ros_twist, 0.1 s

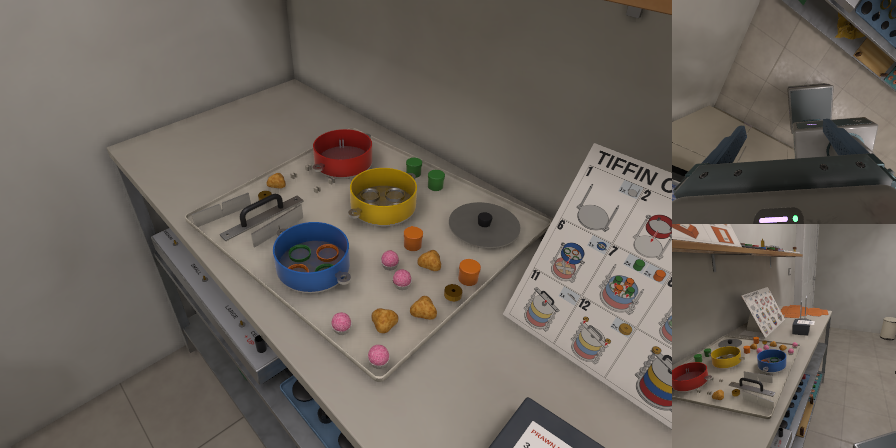R 329 248 322, 0 0 -100, 0 -100 0, 110. Base. Camera 121 -538 668, 73 23 -64, 25 -97 -5

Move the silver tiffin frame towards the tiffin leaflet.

twist: {linear: {x: 0.000, y: 0.000, z: 0.000}, angular: {x: 0.00, y: 0.00, z: 0.00}}
gripper: {position: 0.110}
cmd_vel: {linear: {x: 0.015, y: 0.000}, angular: {z: -0.01}}
